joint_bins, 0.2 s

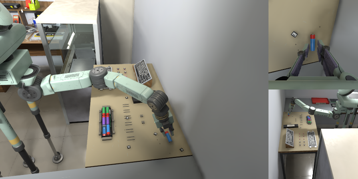R joints -6 99 87 56 101 85 -146, 922 -248 855, 36 3 -93, 93 8 36, 26. Torso joints 559. Base. Camera 648 -756 1554, 13 77 -62, 99 -12 6

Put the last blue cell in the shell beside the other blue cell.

130 126 130 125 129 126 127 55 128 128 128 128
